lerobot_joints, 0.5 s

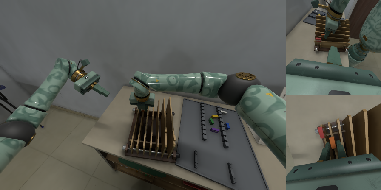R joints 98 10 -97 88 -134 99 -123, 523 0 903, 20 -3 -98, -13 -99 0, 22. L joints 64 33 -30 74 157 -129 -24, 528 175 1009, -27 -82 -50, -95 31 1, 0. Torso joints 279. Base. Head 0 42. Camera 174 0 1321, 74 0 -67, 0 -100 0
{"right_j1.pos": 97.9, "right_j2.pos": 10.1, "right_j3.pos": -96.7, "right_j4.pos": 88.3, "right_j5.pos": -134.2, "right_j6.pos": 99.0, "right_j7.pos": -122.9, "right_grip.pos": 20, "left_j1.pos": 64.2, "left_j2.pos": 33.2, "left_j3.pos": -30.4, "left_j4.pos": 73.8, "left_j5.pos": 157.1, "left_j6.pos": -129.3, "left_j7.pos": -24.1, "left_grip.pos": 0, "t1.pos": 279.3, "forward.pos": 0.0, "left.pos": 0.0, "turn_left.pos": 0.0, "pan.pos": 0.1, "tilt.pos": 42.0}

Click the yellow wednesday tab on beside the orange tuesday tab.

{"right_j1.pos": 104.3, "right_j2.pos": 11.5, "right_j3.pos": -94.8, "right_j4.pos": 89.7, "right_j5.pos": -129.6, "right_j6.pos": 103.5, "right_j7.pos": -125.2, "right_grip.pos": 20, "left_j1.pos": 64.2, "left_j2.pos": 33.1, "left_j3.pos": -30.4, "left_j4.pos": 73.9, "left_j5.pos": 157.1, "left_j6.pos": -129.2, "left_j7.pos": -24.1, "left_grip.pos": 0, "t1.pos": 279.3, "forward.pos": 0.1, "left.pos": 0.1, "turn_left.pos": 0.0, "pan.pos": 0.1, "tilt.pos": 42.2}
